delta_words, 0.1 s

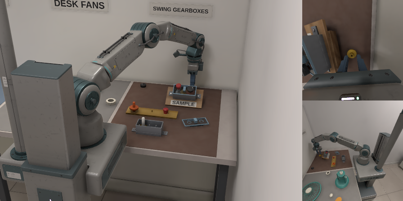R 206 800 1639, 0 100 2, 20 -2 98, 26. Base. Camera 856, 0 48 88, 100 0 0

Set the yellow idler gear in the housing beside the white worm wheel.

R right 1 down 17 near 2 B500500500
